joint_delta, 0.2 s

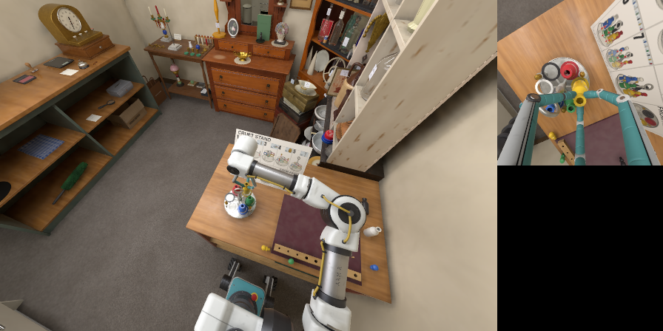R joints 120 1 -89 89 110 -92 142, 543 173 967, 0 -1 -100, 59 -81 1, 15, tips 0 -14 199, 12 7 198, -12 7 199. Torso joints 218. Base. Camera 196 23 1726, 51 20 -84, 37 -93 0

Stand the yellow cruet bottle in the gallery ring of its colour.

R491494490499495500501485t500519493i477485489m525483488 B500500500
